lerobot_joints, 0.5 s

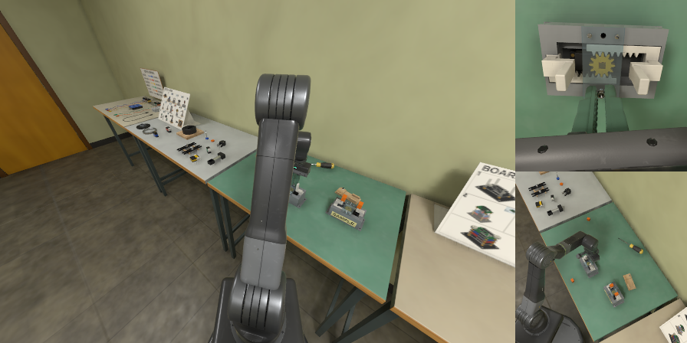R joints 12 37 83 0 60 20, 541 -171 70, 0 0 -100, 52 85 0, 8. Torso joints 443. Base. Camera -82 0 618, 79 1 -61, 1 -100 0
{"j1.pos": 12.0, "j2.pos": 36.9, "j3.pos": 83.2, "j4.pos": -0.3, "j5.pos": 59.8, "j6.pos": 19.7, "grip.pos": 7, "t1.pos": 443.4, "forward.pos": 0.0, "left.pos": 0.0, "turn_left.pos": 0.0}

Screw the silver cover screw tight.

{"j1.pos": 12.1, "j2.pos": 37.0, "j3.pos": 83.0, "j4.pos": -0.2, "j5.pos": 60.1, "j6.pos": 83.2, "grip.pos": 0, "t1.pos": 443.5, "forward.pos": -0.1, "left.pos": -0.1, "turn_left.pos": 0.0}
